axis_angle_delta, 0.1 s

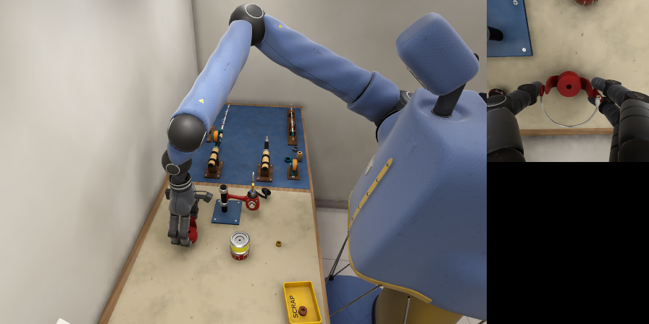R 658 187 53, 0 0 -100, -10 100 0, 81, tips 0 -54 176, 15 50 178, -15 48 177. Camera 327 718 781, 22 -76 -61, -96 -28 0

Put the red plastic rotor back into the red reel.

gripper: 6.4; thumb: 0.0 0.8 0.0; index: 0.0 -0.5 -0.1; middle: 0.0 -0.3 0.0
